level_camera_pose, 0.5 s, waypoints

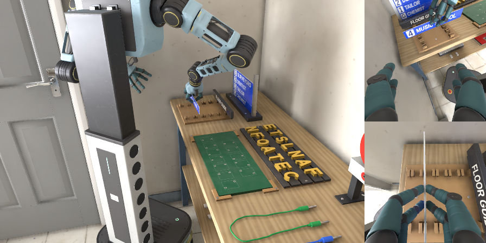R 26 583 1414, -10 82 56, 98 0 18, 0, tips 19 -7 130, 19 6 130, -19 7 130, -19 -7 131. L -229 518 1496, 72 69 -2, -19 17 -97, 112, tips 19 66 131, 19 -66 131, -19 -66 131, -19 66 131. Base. Camera 675, -2 45 89, 100 5 0
R506646604490582556598500518000t500500500i500500500m500500500r500500500 L443629624572569498481517403112t500500500i500500500m500500500r500500500 B500500500

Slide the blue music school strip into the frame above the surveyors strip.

R542612610490582556598500518000t500514493i500478487m500478487r500525485
